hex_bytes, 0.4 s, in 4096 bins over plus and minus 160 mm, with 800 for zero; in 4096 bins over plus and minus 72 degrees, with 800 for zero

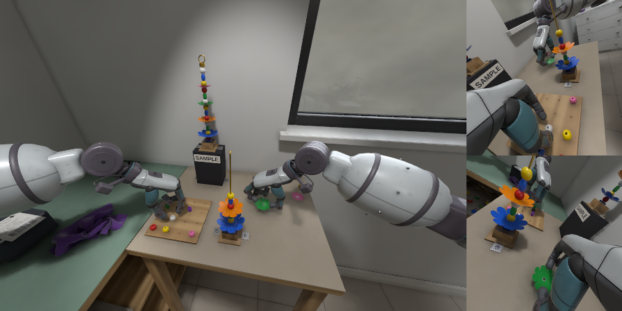R 111 446 415, 0 100 1, -90 0 43, 26, tips 24 26 134, 25 90 135, 9 54 83. L -210 425 360, 7 99 -12, -86 0 -50, 13, tips 22 -34 153, 23 -82 155, 9 -54 92. Base. Head 10 30. Camera 1272, 0 50 87, 100 0 0

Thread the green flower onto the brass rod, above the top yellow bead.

8C08603C6800809716E7F7FD7F280380080E80080080E7E3800800800800800800E46800800800800800800800800800800800800800800
